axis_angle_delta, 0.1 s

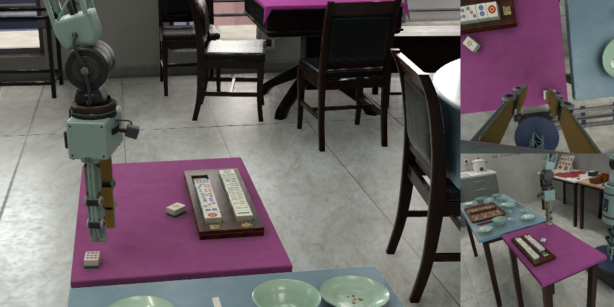R 660 215 74, 1 1 -100, 19 -98 -1, 55. Base. Camera 1344 -1051 736, -29 90 -34, 95 31 0

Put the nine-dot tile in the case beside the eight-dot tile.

position: -0.8 -3.5 -0.7; rotation: -0.14 0.04 0.99 7.6
base: 0.0 0.0 0.0
